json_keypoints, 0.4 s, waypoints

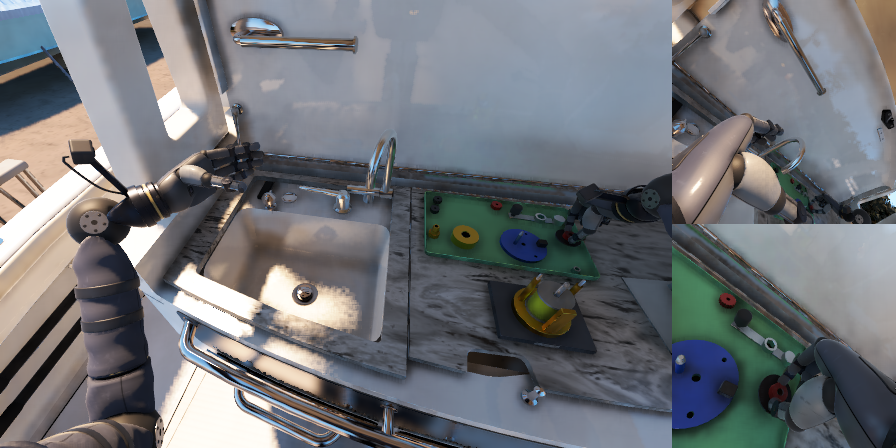R 650 -460 43, -1 0 -100, 100 -9 -1, 9, tips 16 30 124, 15 63 125, 6 44 65, -10 41 58, -21 40 53. L 520 203 256, 14 -99 7, -99 -13 8, 96, tips 15 12 123, 21 -106 124, 4 -106 125, -13 -107 122, -28 -104 102. Base. Camera 131 9 542, 69 9 -72, 12 -99 0
{"right": {"points": [650.9, -460.4, 163.0, 635.7, -459.1, 43.1, 664.1, -461.6, 42.9], "thumb": [15.7, 30.0, 124.0], "index": [15.2, 63.0, 125.3], "middle": [6.5, 44.0, 65.5], "ring": [-9.6, 40.9, 57.8], "little": [-21.2, 40.1, 52.6]}, "left": {"points": [503.2, 321.6, 247.6, 462.5, 195.3, 260.4, 577.1, 210.8, 251.7], "thumb": [15.0, 12.0, 123.1], "index": [21.1, -105.6, 124.2], "middle": [4.0, -106.2, 125.3], "ring": [-12.6, -106.9, 121.5], "little": [-28.1, -104.4, 102.2]}, "base": [0.0, 0.0, 0.000]}

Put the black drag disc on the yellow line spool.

{"right": {"points": [608.9, -434.1, 236.5, 598.2, -434.0, 116.5, 618.2, -434.5, 116.4], "thumb": [17.0, 44.7, 119.4], "index": [17.6, 50.5, 121.8], "middle": [6.5, 45.0, 63.5], "ring": [-10.6, 41.9, 55.8], "little": [-21.2, 41.1, 51.6]}, "left": {"points": [502.3, 322.2, 247.8, 461.7, 195.9, 260.7, 576.3, 211.4, 252.0]}, "base": [0.2, 0.0, 0.000]}
